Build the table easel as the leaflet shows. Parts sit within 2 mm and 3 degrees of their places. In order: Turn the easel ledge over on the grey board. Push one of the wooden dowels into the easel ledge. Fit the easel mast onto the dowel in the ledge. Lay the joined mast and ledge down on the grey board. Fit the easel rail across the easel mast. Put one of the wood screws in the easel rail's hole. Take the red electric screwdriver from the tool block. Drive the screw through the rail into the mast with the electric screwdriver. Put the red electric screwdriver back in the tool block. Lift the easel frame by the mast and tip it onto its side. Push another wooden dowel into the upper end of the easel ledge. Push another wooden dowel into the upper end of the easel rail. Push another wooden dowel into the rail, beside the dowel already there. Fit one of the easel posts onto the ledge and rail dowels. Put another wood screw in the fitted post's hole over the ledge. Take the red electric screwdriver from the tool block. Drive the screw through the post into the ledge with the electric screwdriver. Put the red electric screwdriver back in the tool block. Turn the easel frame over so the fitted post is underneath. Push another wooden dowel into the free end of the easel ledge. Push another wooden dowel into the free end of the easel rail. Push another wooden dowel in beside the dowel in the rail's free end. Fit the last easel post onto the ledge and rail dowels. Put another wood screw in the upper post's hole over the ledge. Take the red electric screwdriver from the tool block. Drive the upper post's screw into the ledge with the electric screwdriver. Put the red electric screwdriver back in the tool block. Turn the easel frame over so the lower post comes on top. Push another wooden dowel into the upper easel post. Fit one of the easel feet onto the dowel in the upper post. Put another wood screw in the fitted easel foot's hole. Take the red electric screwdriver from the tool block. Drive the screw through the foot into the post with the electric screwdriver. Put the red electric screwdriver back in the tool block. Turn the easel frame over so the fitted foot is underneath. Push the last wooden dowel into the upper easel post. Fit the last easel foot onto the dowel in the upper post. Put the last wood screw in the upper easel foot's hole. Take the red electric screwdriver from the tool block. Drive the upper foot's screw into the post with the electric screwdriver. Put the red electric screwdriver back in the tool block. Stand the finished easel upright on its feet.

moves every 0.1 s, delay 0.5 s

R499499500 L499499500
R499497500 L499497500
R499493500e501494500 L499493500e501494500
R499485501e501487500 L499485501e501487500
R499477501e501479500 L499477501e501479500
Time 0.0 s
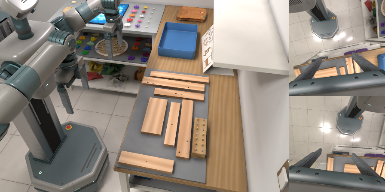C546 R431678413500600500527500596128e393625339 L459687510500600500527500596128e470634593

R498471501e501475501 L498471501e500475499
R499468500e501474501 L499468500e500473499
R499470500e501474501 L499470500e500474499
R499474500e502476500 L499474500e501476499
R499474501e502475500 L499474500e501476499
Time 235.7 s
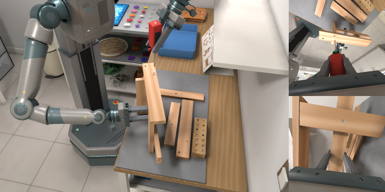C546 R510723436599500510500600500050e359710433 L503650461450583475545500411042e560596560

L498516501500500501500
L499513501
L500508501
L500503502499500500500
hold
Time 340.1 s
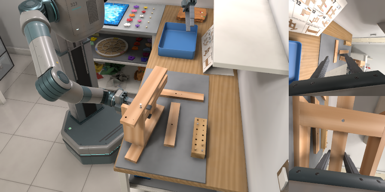C546 R504718432592500460500400500050e412655411 L565688572505561421524422442065e502648688

L536504563492467519500
L536504563493467519500e486490507
L537504564493467519500e492487505
L537503564494467519500e498484503
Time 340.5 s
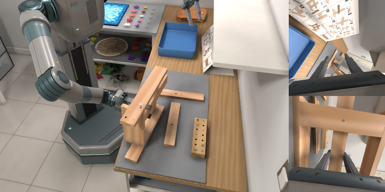C546 R504718432592500460500400500050e412655411 L577690593523555420560427467065e489652693

L537503564494467518500e502480502
L536503564494467518500e505476501
L536504564495467518500e510474499
L536504565495468518500e516474496
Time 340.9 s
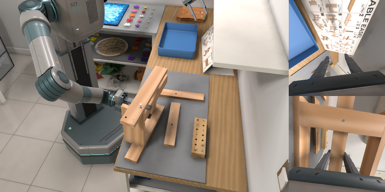C546 R504718432592500460500400500050e412655411 L589692615541555427582443502065e483650696

L536504565496468518500e522475493
L535504565496467518500e526476491
L535506564496466518500
L534508562496465518500
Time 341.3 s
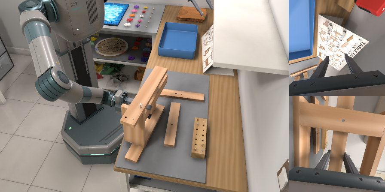C546 R504718432592500460500400500050e411655411 L602694637553561441584464540065e484642697

L532511555497466518500
L529515546498468516500
L524519529499475513500
L518520515500483508500
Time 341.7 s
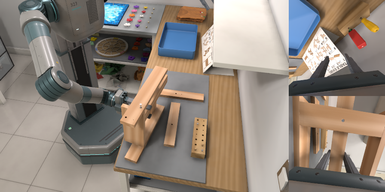C546 R504718432592500460500400500050e411655411 L615696660558570459568485571065e491635694

L510514504500491504500
L504507501
hold
hold
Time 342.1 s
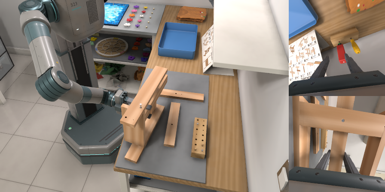C546 R504718432592500460500400500050e411655411 L625701677555580477539499592065e505629687

hold
hold
hold
L504509497501501500500
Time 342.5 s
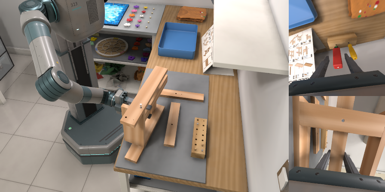C546 R504718432592500460500400500050e411655411 L629705678554582482531501595065e509630685

L511521495502502500500
L520534491
L525541491
L525541491
L523536493
L518528494
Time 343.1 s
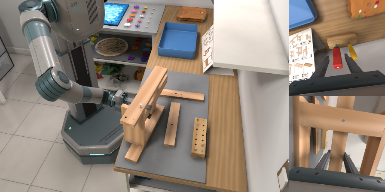C546 R504718432592500460500400500050e411655411 L630706678554582482532500595065e512631683

L513520495
L507511497
hold
hold
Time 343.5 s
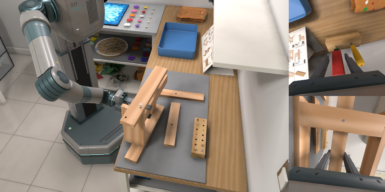C546 R504718432592501460501400500050e411654411 L638721674553583482533500594065e524637672

hold
hold
hold
hold
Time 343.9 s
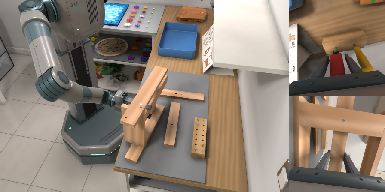C546 R504718432592501460500400500050e411655411 L643728673553583482533499594065e530640666

L498498500500500500460
L498498500500500500460
L498498500500500500460
L498498500500500500490
L498488500500500500490
L498471499500500500490
L498452499
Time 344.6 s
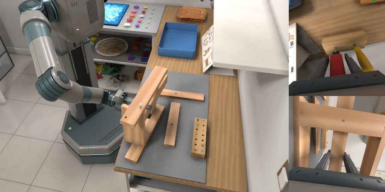C546 R504718432592500460500400500050e411655411 L643728673553583482533499594045e530641666

L498438499
L492438496499505498500
L482446490498512497500
Re501498500 L470458481497519495500e471497527
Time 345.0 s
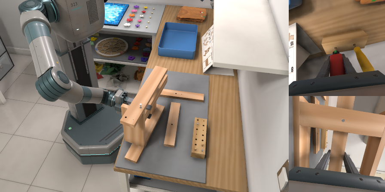C546 R504718432592500460500400500050e411654411 L643727673553583482533499594042e529639667

L462467474497522495500e467501528
L455473469497524495500
L451476465497524495500
L449477461497525495500
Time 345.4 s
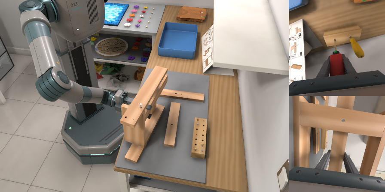C546 R504718432592500460500400500050e411655411 L643708672553583481536499593042e522635674

L448477458498525495500e469502519
L447478455498525495500e472505516
L446478452499524496500e474504514
L446479450499524496500e477505511
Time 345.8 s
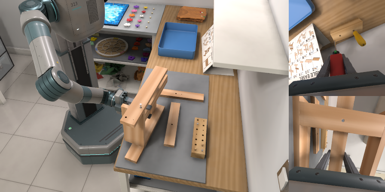C546 R504718432592500460500400500050e411655411 L630698664551579466558498582042e509635685

L446479448499523496500
L447480447499523496500
L448480446500522497500e491501504
L450481445500521497500e496500502
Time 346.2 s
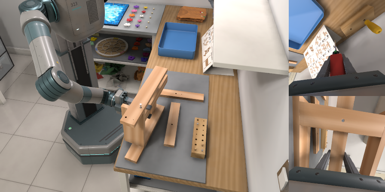C546 R504718432592500460500400500050e411655411 L614690649544575451578495562042e497636691

L452481444500520497500e500500500
L453482443500519498500e505499498
L454482442501518498500e511499495
L456482441501518498500e516498493
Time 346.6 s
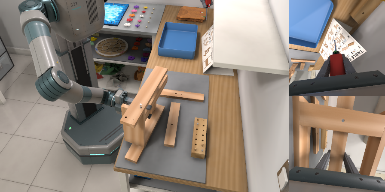C546 R504718432592500460500400500050e412655411 L596684632533574441591490540042e491636694

L458482440501517498500e520498491
L459483440501516499500e526496488
L461482439501515499500e531496484
L462483439502514499500e536496481
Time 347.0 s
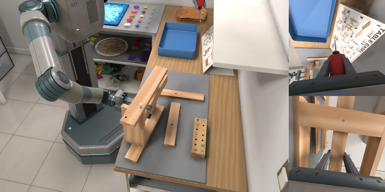C546 R504718432592500460500400500050e411655411 L581678613522574436597486518042e490636695

L464483439502514499500
L465484439502513499500
L467483438502512499500
L469483437502511499500
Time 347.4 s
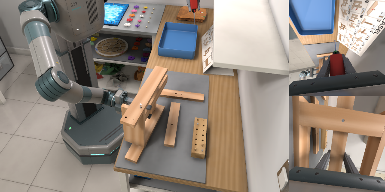C546 R504718432592500460500400500050e412655411 L567673592511575435599484498042e498635691

L470484437502511500500
L475487449501509500500
L484491470
L492494489
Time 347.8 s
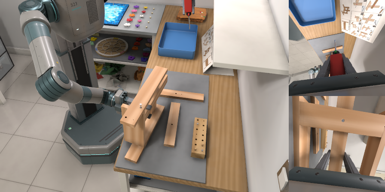C546 R504718432592500460500400500050e412655411 L556668570502577436597483482042e512633683

hold
hold
hold
hold
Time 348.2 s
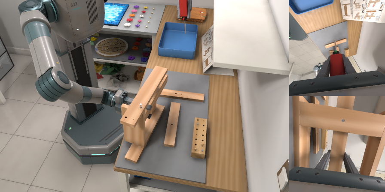C546 R504718432592500460500400500050e412654411 L547663550494578438594483470042e527632670

L490494479501503500500
L482489457502506500500
L475485439503509500500e547492438
L475484434502509501500e545488431
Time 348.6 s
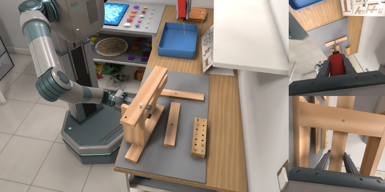C546 R504718432592500460500400500050e412655411 L547663549494578438594483470042e527632670

L475484435502508501500
L475484436502507501500
L475484437502507500500
L476484436501506500500
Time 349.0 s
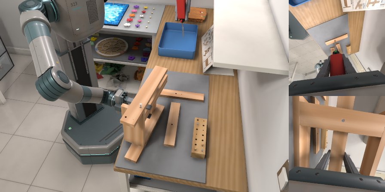C546 R504718432592500460500400500050e411655411 L543661537490579440592484464042e536631658

L477485436501506501500
L477485435501506501500e514485424
L477485435501505501500e509484424
L477485435501505501500e504484424
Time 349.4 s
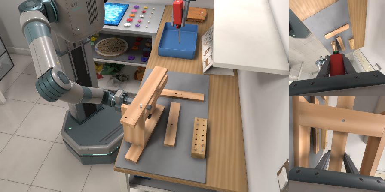C546 R504718432592500460500400500050e412655411 L535656514484581444588487455042e550626634

L476485436501505501500
L477486436501505501500
L476486436501504501500
L476486436501504501500
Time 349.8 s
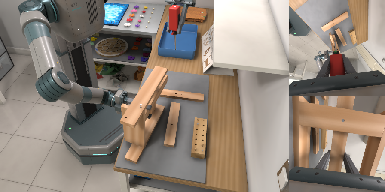C546 R504718432592500460500400500050e412655411 L528651492478582447585489448042e555621608

L475486437501503502500
L474486437501503502500
L473487438501503502500
L472488438500503501500
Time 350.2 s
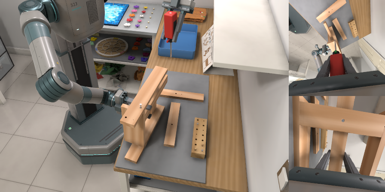C546 R504718432592500460500400500050e412655411 L521647469474583450582492443042e555616582

L470488438500503501500
L469489439500503501500
L467490440500502502500
L465492442500502502500
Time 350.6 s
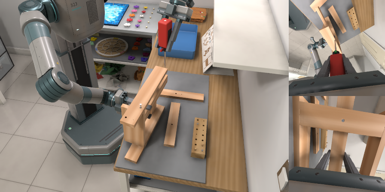C546 R504718432592500460500400500050e412655411 L513643446469583454579495439042e548612558

L463495445500502502500
L464501450500502501500
L472511465
L483518480500501500500
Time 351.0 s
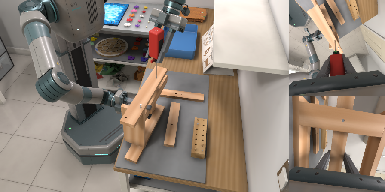C546 R504718432592500460500400500050e412655411 L503641424466583456577498436042e535609535

L494515494
L500507500499500501500
L500500503
hold
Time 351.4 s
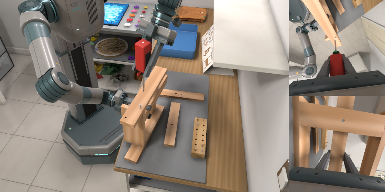C546 R504718432592500460500400500050e412654411 L490641406463583459575500434042e518609516

hold
hold
hold
hold
